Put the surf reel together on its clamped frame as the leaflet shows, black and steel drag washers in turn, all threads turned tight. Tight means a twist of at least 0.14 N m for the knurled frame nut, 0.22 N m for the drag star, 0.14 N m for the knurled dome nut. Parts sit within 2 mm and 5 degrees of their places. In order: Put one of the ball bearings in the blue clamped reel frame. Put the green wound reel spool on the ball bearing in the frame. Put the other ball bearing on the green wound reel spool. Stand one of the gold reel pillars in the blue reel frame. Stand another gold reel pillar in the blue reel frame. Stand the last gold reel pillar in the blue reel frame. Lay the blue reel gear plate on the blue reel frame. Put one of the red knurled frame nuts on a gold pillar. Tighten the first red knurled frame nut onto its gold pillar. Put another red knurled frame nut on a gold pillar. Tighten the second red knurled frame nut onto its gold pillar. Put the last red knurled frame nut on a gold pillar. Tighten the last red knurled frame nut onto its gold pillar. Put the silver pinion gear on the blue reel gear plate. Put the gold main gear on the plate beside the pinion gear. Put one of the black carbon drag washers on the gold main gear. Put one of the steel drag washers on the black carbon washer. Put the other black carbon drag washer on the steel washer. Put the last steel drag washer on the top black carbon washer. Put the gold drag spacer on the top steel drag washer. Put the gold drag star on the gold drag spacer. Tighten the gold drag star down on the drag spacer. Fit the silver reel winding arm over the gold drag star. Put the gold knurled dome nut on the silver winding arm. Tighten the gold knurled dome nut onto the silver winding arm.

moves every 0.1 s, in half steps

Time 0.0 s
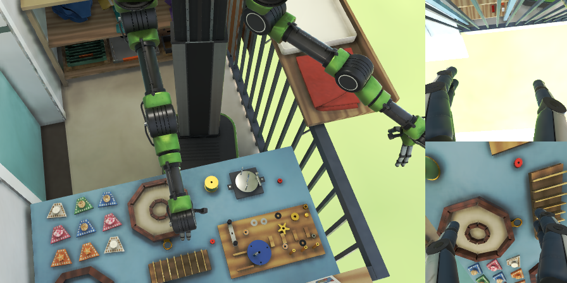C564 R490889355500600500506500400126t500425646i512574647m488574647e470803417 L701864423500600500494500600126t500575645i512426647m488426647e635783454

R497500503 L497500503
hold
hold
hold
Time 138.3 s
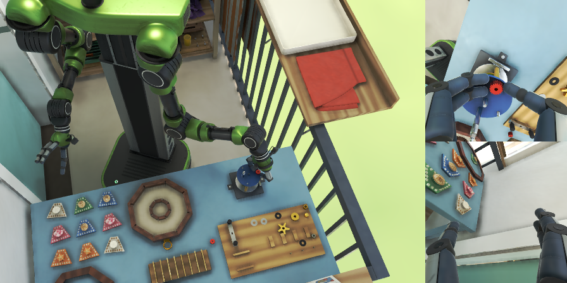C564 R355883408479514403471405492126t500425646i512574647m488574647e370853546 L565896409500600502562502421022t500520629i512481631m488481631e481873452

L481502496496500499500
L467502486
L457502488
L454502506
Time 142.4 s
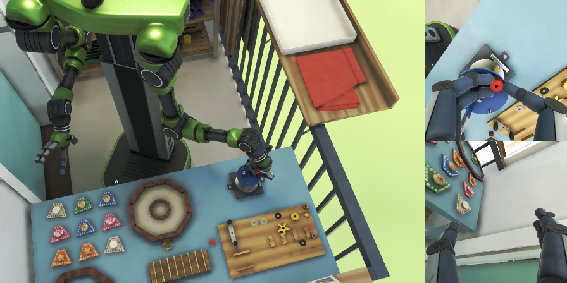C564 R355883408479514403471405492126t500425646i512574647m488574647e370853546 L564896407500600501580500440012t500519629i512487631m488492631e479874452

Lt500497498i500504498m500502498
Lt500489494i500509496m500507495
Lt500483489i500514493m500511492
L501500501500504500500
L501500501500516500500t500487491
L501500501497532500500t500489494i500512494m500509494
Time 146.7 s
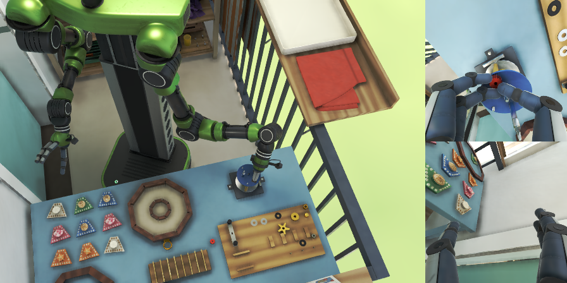C564 R355883408479514403471405492126t500425646i512574647m488574647e370853546 L564895407499600500465499406000t500511626i512485633m488502628e494871449

Lt500501500i500499500
Lt500503500i500497500m500497500
Lt500505500i500496499m500496500
Lt500509501i500494499m500488501
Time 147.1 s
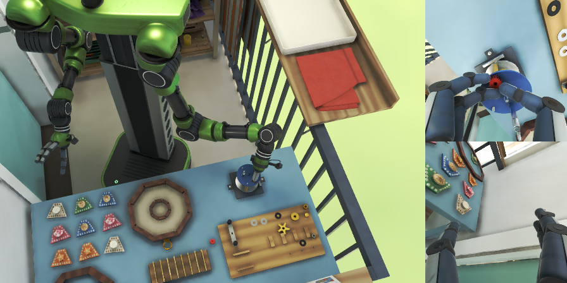C564 R355883408479514403471405492126t500425646i512574647m488574647e370853546 L564895407500600500465500406006t500514626i512482632m488499627e494871448

Lt500511502i500496498m500479502
Lt500506503i500499499m500478503
Lt500500502i500502499m500482502
Lm500495501
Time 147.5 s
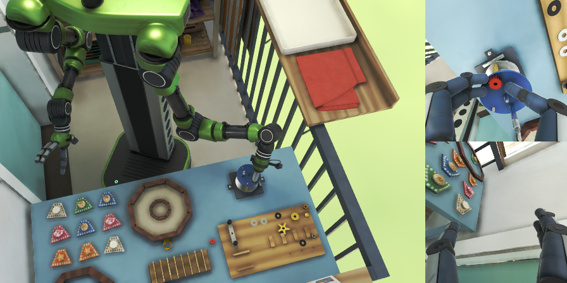C564 R355883408479514403471405492126t500425646i512574647m488574647e370853546 L564895407500600500465500406025t500521629i512480631m488477630e494871449

Lm500502501
Lm500505501
hold
Lm500502500
hold
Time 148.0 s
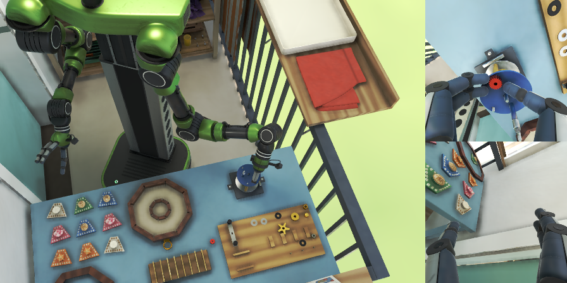C564 R355883408479514403471405492126t500425646i512574647m488574647e370853546 L564895407500600500465500406021t500519629i512481631m488481631e494871449

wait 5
L500476500495498493500t500502501i500499500m500499500
L498450496490496488500
L485422489478504480500
L469412477468518473500t500501500
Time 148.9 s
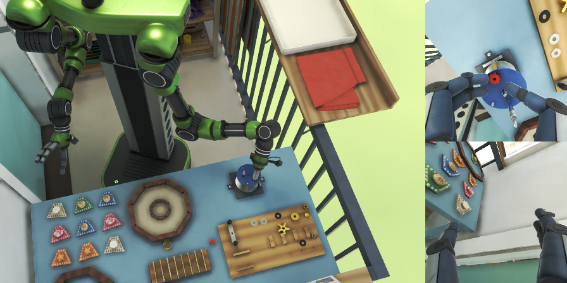C564 R355883408479514403471405492126t500425646i512574647m488574647e370853546 L564889406505600495465497406023t500521630i512481631m488481631e493871449

L442428457463538469500
L420452439463556466500
L404478425469568466500
L396494418473572464500
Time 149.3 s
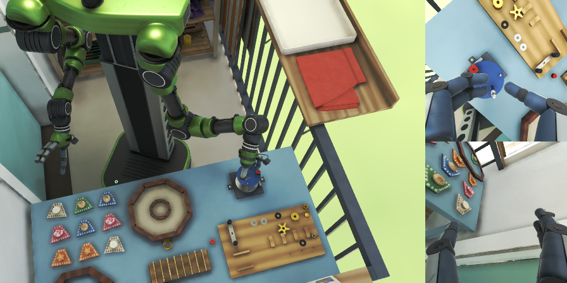C564 R355883408479514403471405492126t500425646i512574647m488574647e370853546 L553879398518595473442489420024t500521630i512480631m488480631e484873451

L396506415479574461500
L399512418481574458500
L404514422484574455500
L409514427488572454500
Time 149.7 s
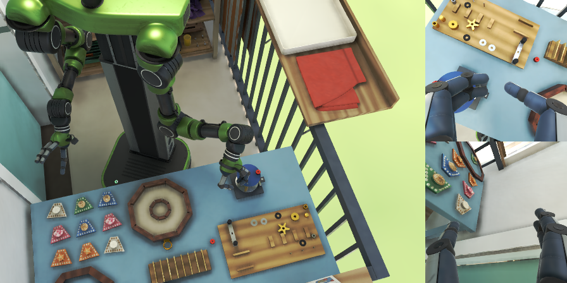C564 R355883408479514403471405492126t500425646i512574647m488574647e370853546 L538880384524586455413499450024t500521630i512480631m488480631e473874454

L415514433492570449500
L421514438495568446500
L427514443499568445500
L434512447502566442500
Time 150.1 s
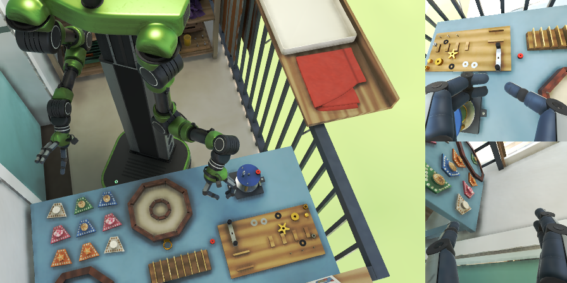C564 R354883408479514403471405492126t500425646i512574647m488574647e370853546 L525882373529577443404524485024t500521630i512480631m488480631e468874458

L440510453505564442500
L446510455505564442500
L449510458506564440500
L452510461509564440500
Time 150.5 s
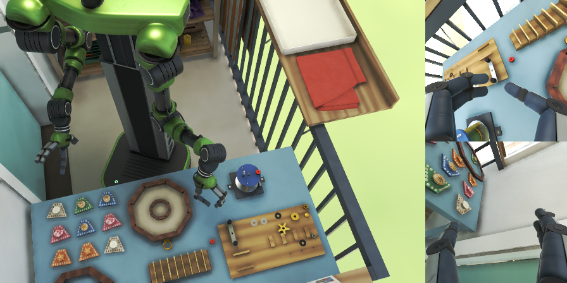C564 R354883408479514403471405492126t500425646i512574647m488574647e370853546 L516883366531569434417554518024t500521630i512480631m488480631e467874460

L455508464512562440500
L456508465513562441500
L458508466515562440500
L459508465516562441500
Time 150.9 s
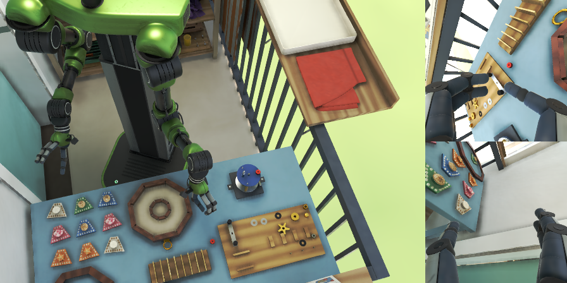C564 R354883408479514403471405492126t500425646i512574647m488574647e370853546 L509884360529563428450574545024t500521630i512480631m488480631e467874461

L460508466518562443500
L460508466520562443500
L459506465522564444500
L458506463523564445500
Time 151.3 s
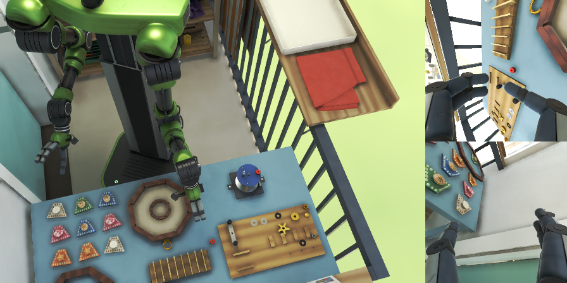C564 R354883408479514403471405492126t500425646i512574647m488574647e370853546 L503885354523563426493577563024t500521630i512480631m488480631e469874459

L456506462526564448500
L458508463526560451500
L469504471520544464500
hold
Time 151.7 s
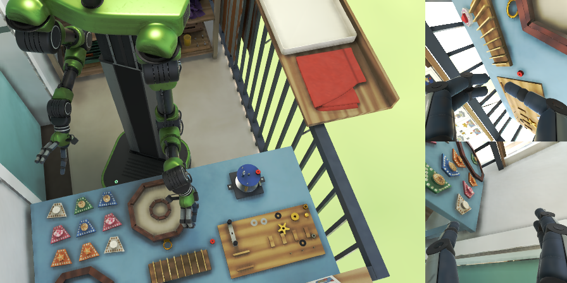C564 R354883408479514403471405492126t500425646i512574647m488574647e370853546 L496886349517567428534565568024t500521630i512480631m488480631e470874454

L493502493505510491500
hold
L499502501
hold
L497502500501504499500
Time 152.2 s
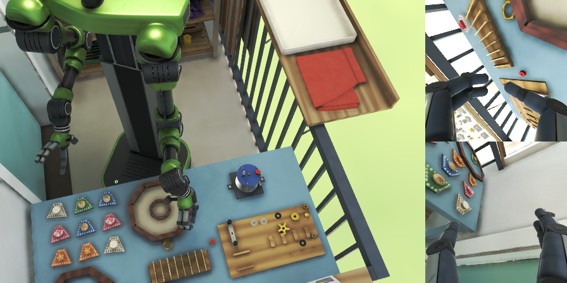C564 R354883408479514403471405492126t500425646i512574647m488574647e370853546 L496886348516568429540562568024t500521630i512480631m488480631e470874453

L485504486511520485500
L469506471520540472500
L453506457531554463500
L444508448537562460500
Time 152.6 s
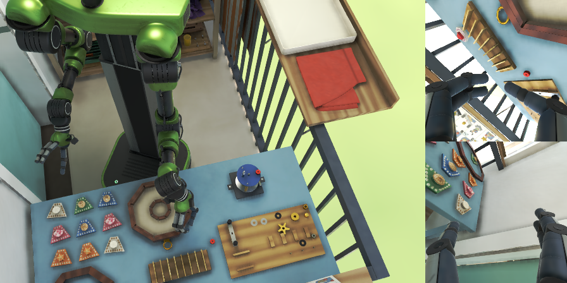C564 R355883408479514403471405492126t500425646i512574647m488574647e370853546 L492886344513573432557550565024t500521630i512480631m488480631e470874448

L438508443541564462500
L434508439544566464500
L428508433547566470500
L421508430551566474500
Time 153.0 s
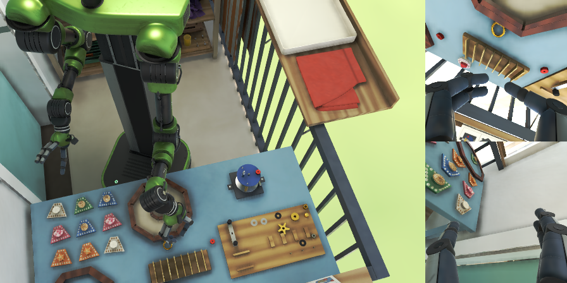C564 R354883408479514403471405492126t500425646i512574647m488574647e370853546 L482888335507585448585523548024t500521630i512480631m488480631e468871435

L415510424554564479500
L411510420557562485500
L409512416562560492500
L407512414564558496500
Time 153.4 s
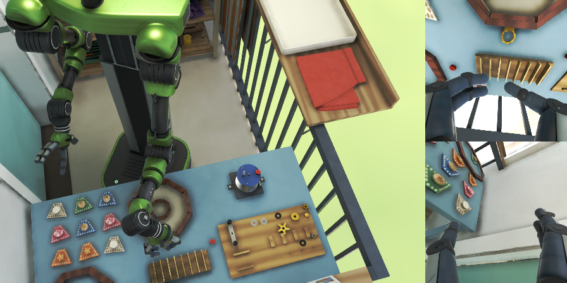C564 R354883408479514403471405492126t500425646i512574647m488574647e370852546 L468890323502597475598503520024t500521630i512480631m488480631e463864414

L410510417552562497500
L415510424535570497500
L419514431520578499500
L421516435508582500500
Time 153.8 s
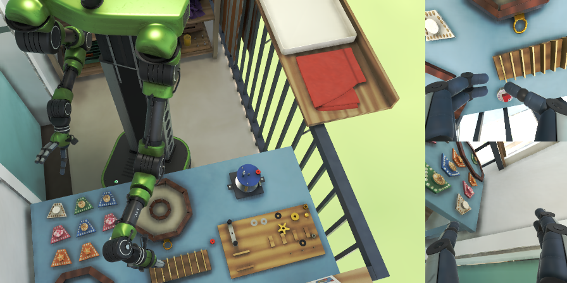C564 R354883408479515403471405492126t500425646i512574647m488574647e370852546 L454892311500600500599500484024t500521630i512480631m488480631e456852397

L424522438503584500500
L425528439499586501500
L430540440497588500500
L437552447496586502500
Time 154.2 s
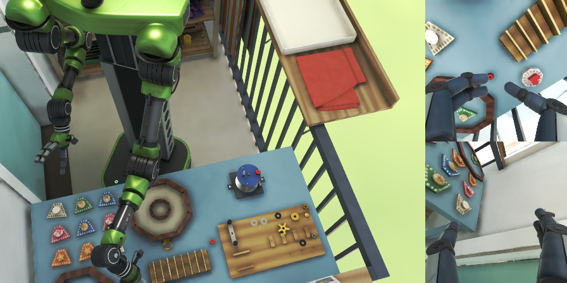C564 R354883408479515403471405492126t500425646i512574647m488574647e370852546 L442896301501600502581501441024t500521630i512480631m488480631e451847393

L452572461496572502500
L471588476497556503500
L485588489497534503500
L496576496497518503500
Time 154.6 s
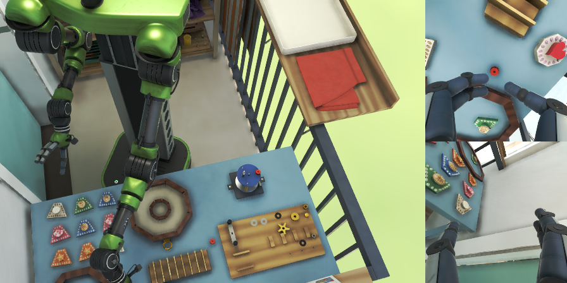C564 R354883408479515403471405492126t500425646i512574647m488574647e370853546 L436907296501600502556501417024t500521630i512480631m488480631e450846392

L500554500
L500534500
hold
hold
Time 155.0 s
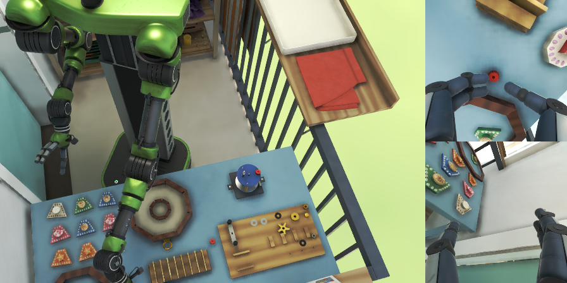C564 R354883408479515403471405492126t500425646i512574647m488574647e370853546 L436914295500600501553501415024t500521630i512480631m488480631e450845391

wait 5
L501502501
hold
L503502503
hold
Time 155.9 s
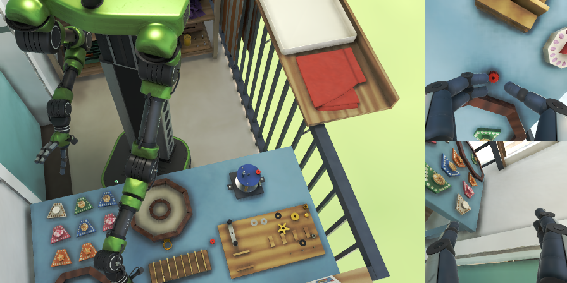C564 R354883408479515403471405492126t500425646i512574647m488574647e370853546 L436914295500600501554501416024t500521630i512480631m488480631e451846392

hold
hold
L499516504500498500500
L497532506499496499500
L497540506
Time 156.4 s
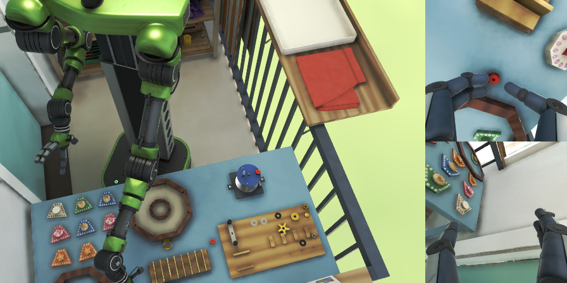C564 R354883408479515403471405492126t500425646i512574647m488574647e370853546 L436916296500600501554501416024t500521630i512480631m488480631e450846392

L499536504
L500526503499500501500
hold
hold
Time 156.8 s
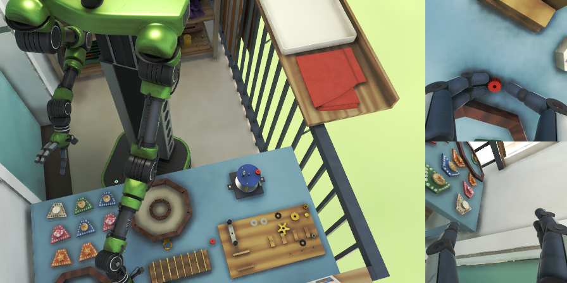C564 R354883408479515403471405492126t500425646i512574647m488574647e370853546 L436921296500600500555500416024t500521630i512480631m488480631e450845391

hold
hold
Lt500496500i500505500m500505500
Lt500495500
Lt500495500i500505500m500505500
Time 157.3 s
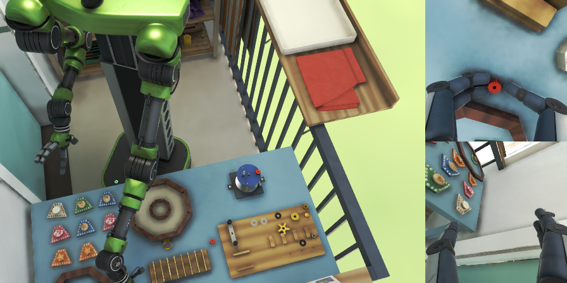C564 R354883408479515403471405492126t500425646i512574647m488574647e370853546 L436921296500600500555500416018t500519630i512483631m488483631e450845391

Lt500495500i500505500m500505500
Lt500495500i500505500m500505500
Lt500499500i500503500m500505500
Lt500499499i500501499m500501499
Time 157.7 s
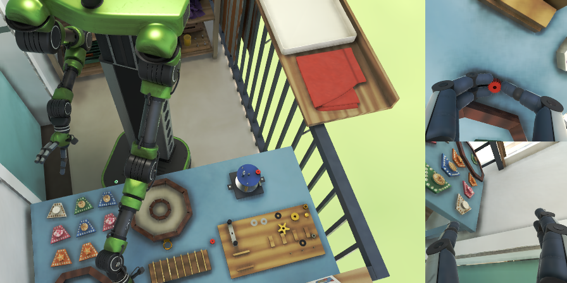C564 R354883408479514403471405492126t500425646i512574647m488574647e370852546 L436921296500600500555500416011t500515630i512487632m488488631e450845391

Lt500497498i500503498m500502498
Lt500495497
Li500503498
Li500504498m500502499
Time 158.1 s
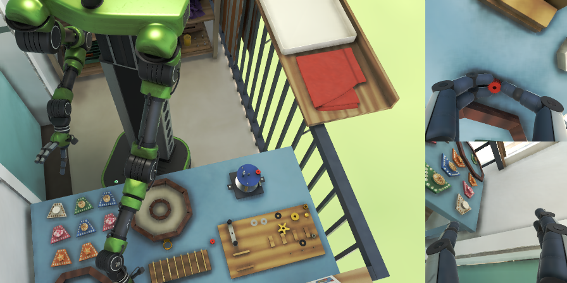C564 R354883408479515403471405492126t500425646i512574647m488574647e370853546 L436921296500600500555500416010t500514629i512487631m488488630e450845391

hold
hold
L500478500
L503456503500498500500
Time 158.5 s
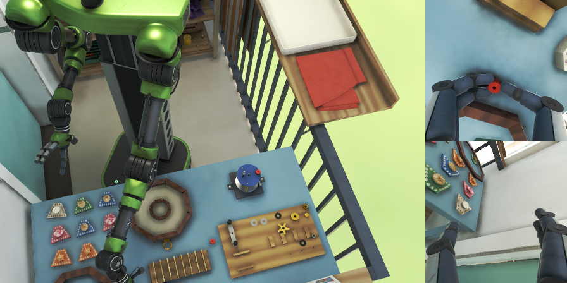C564 R354883408479515403471405492126t500425646i512574647m488574647e370853546 L436919296500600500555500416009t500514629i512487631m488488630e450845391

L518432519500490500500
L538420541500482500500
L563424567500472500500
L583436587501466501500
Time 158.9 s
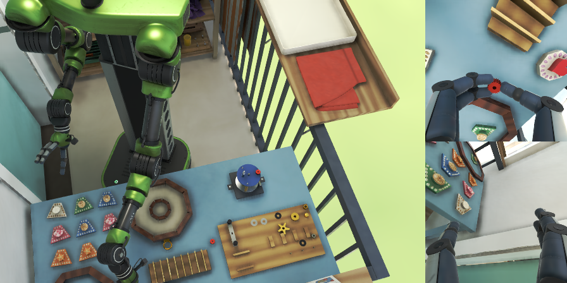C564 R354883408479515403471405492126t500425646i512574647m488574647e370853546 L442908302500600499563499422009t500514629i512487631m488488630e453852398

L596450602503462500500
L602458608503460500500
L603464609503460500500
L605466611504460501500
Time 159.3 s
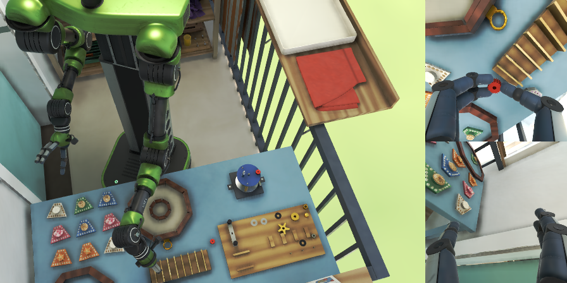C564 R354883408479514403471405492126t500425646i512574647m488574647e370853546 L460900320499600500579501439009t500514629i512487631m488488630e462864414

L605468611504460501500
L606468609503460500500
L605470611503460500500
L605470611503460500500
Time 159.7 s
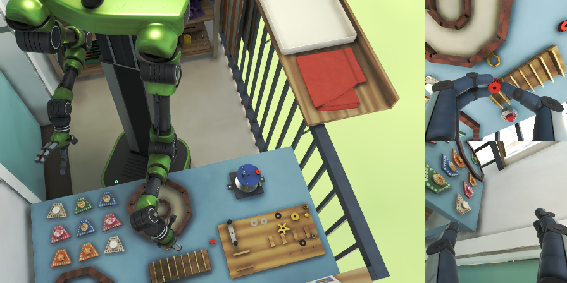C564 R354883408479514403471405492126t500425646i512574647m488574647e370853546 L474895335498600500589502455009t500514629i512487631m488488630e466868423

L605470611501460501500
L605470611501458501500
L605470611503458500500
L605470611503458500500
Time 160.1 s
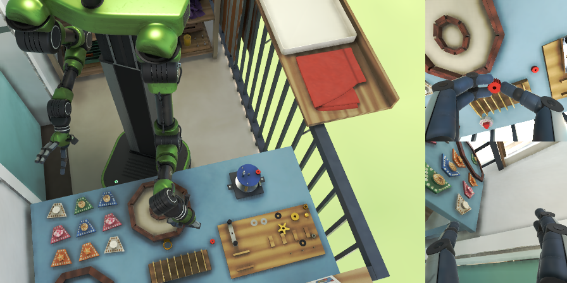C564 R355883408479514403471405492126t500425646i512574647m488574647e370853546 L490890352497600500597503476009t500514629i512487631m488488630e470871433

L606470609503460500500
L606470609501460501500
L606470609501460501500
L605470611503460500500
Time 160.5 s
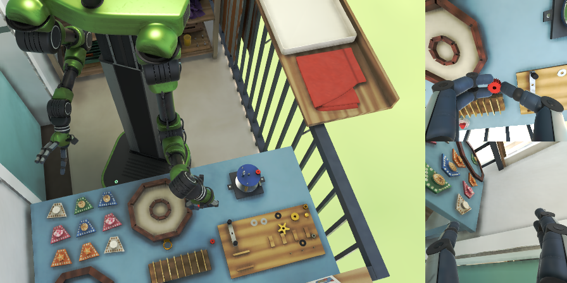C564 R355883408479514403471405492126t500425646i512574647m488574647e370853546 L507885369496600499600504497009t500514629i512487631m488488630e473873441

L605470611501460499500
L603470609500462497500
L605470611498462496500
L605470611497462494500
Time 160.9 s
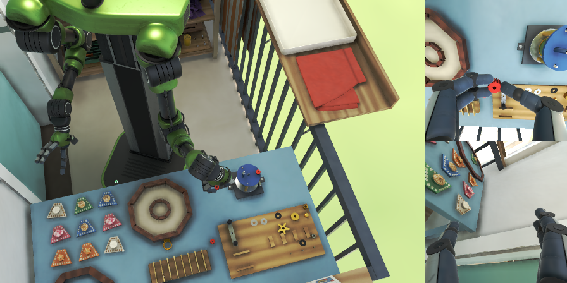C564 R355883408479514403471405492126t500425646i512574647m488574647e370853546 L523880386497600498598503518009t500514629i512487631m488488630e474873446

L606472609500462494500
L606478609501460496500
L608488610503460500500
L603506606503458503500
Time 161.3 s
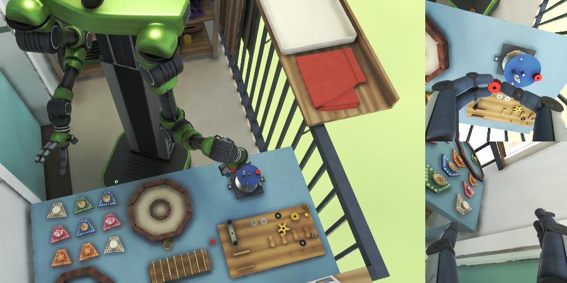C564 R355883408479514403471405492126t500425646i512574647m488574647e370853546 L539876403498600497592503538009t500514629i512487631m488488630e477873448

L584542586503462506500
L559576560503470506500
L534588534502480504500
L515578516
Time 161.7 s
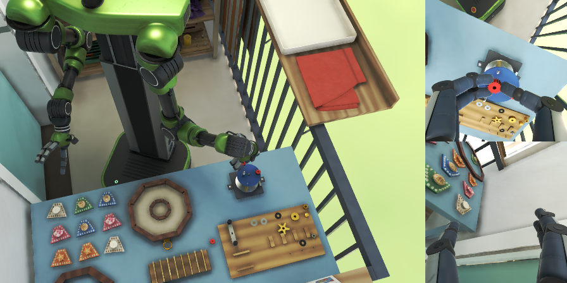C564 R355883408479514403471405492126t500425646i512574647m488574647e370853546 L549886413495600497585506552009t500514629i512487631m488488630e478873450

L505554507
L500532503
L501516501
hold
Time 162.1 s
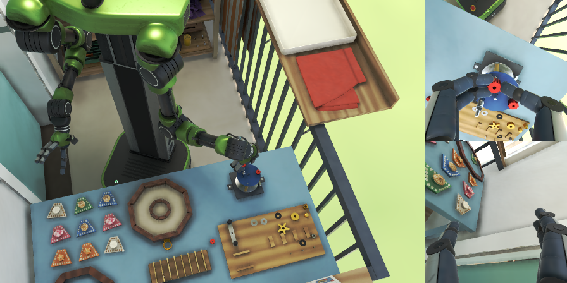C564 R355883408479514403471405492126t500425646i512574647m488574647e370853546 L549891413495600497584505553009t500514629i512487631m488488630e475874452

hold
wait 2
L500506500
L500510500
L500514500
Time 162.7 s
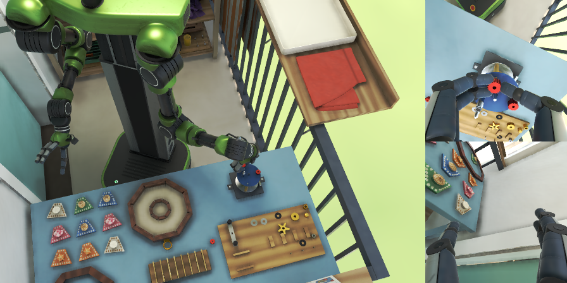C564 R355883408479514403471405492126t500425646i512574647m488574647e370853546 L549892413496600497584505553009t500514629i512487631m488488630e475874452

L500516500
L499518501
L499518501t500497499i500505497m500503499
L499518501
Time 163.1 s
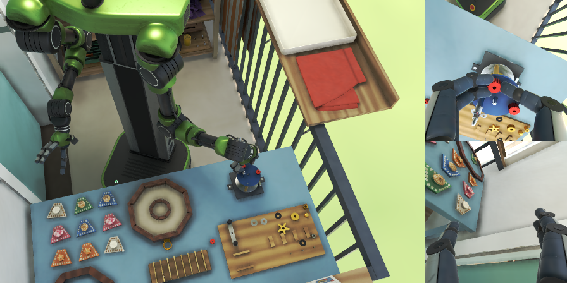C564 R355883408479514403471405492126t500425646i512574647m488574647e370853546 L549895413495600497584505553009t500514629i512487631m488488630e474874453

L500514500
hold
L500500500
L500498500
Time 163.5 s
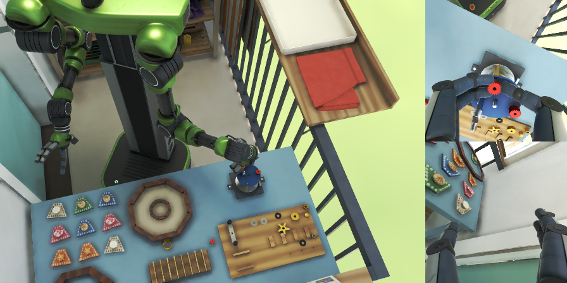C564 R354883408479514403471405492126t500425646i512574647m488574647e370853546 L549896413495600497584505553009t500514629i512489629m488488631e474874453

Li500502499
hold
hold
Lm500503498
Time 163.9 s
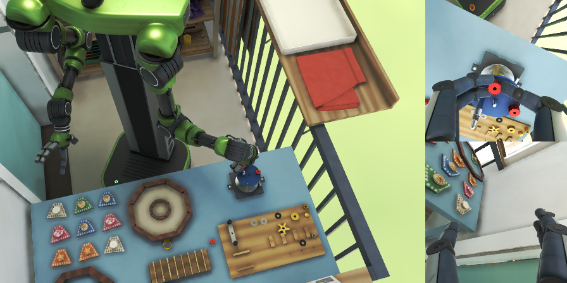C564 R355883408479514403471405492126t500425646i512574647m488574647e370853546 L549895413496600497584505553009t500514629i512489630m488488631e474874453

L500504500t500498500i500501500m500502499
L500508500
L500508500501500501500t500498499
hold
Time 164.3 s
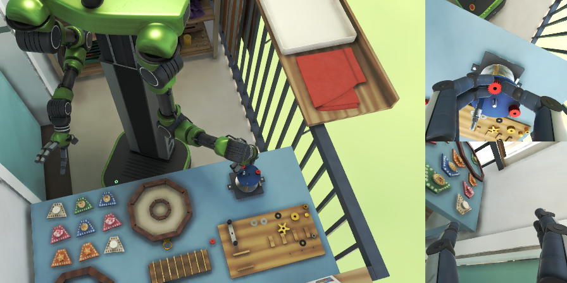C564 R355883408479514403471405492126t500425646i512574647m488574647e370853546 L549896413495600497584505553009t500514630i512488630m488487631e474874453

L500504500m500503498
hold
hold
hold
